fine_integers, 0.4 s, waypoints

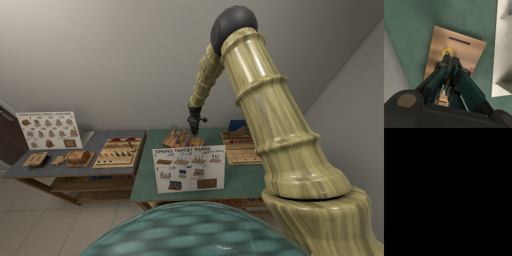R 781 -77 962, 0 0 -100, -89 45 0, 2. Base. Camera 131 -6 1666, 70 -5 -71, -8 -100 0
78075,-7685,96247,16425,-26752,36,233,0,0,0

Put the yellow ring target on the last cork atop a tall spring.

78124,-7714,95796,16433,-26743,37,0,-2,0,-5
